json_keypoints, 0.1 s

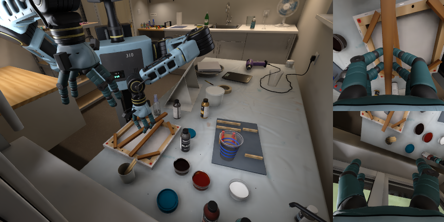R 509 -124 408, 0 0 -100, 50 87 0, 112, tips 19 -66 131, 19 66 131, -19 66 131, -19 -66 131. L 349 19 127, 2 3 -100, -88 -47 -3, 12, tips 18 14 129, 19 -15 131, -19 -15 130, -19 14 130. Base. Camera 917 -56 602, -78 25 -57, 35 94 -6
{"right": {"points": [509.0, -123.6, 527.6, 476.3, -181.1, 407.8, 542.2, -67.1, 407.5], "thumb": [18.6, -65.9, 131.2], "index": [18.6, 65.7, 131.2], "middle": [-18.6, 65.7, 131.2], "ring": [-18.6, -65.7, 131.2]}, "left": {"points": [345.9, 15.4, 246.9, 334.6, 11.1, 126.5, 363.2, 26.2, 127.6], "thumb": [18.3, 13.6, 129.3], "index": [18.6, -14.9, 130.5], "middle": [-18.6, -14.7, 130.5], "ring": [-18.6, 14.0, 129.8]}, "base": [0.0, 0.0, 0.000]}

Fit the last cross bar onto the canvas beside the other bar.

{"right": {"points": [508.9, -123.5, 527.6, 476.2, -181.0, 407.7, 542.1, -67.0, 407.5]}, "left": {"points": [332.0, -33.4, 225.5, 326.0, -37.2, 105.3, 341.8, -24.9, 105.8], "thumb": [18.3, -19.5, 107.3], "index": [18.6, 32.9, 85.0], "middle": [-18.6, 33.3, 84.5], "ring": [-18.6, -33.0, 86.8]}, "base": [-0.2, 0.0, 0.000]}
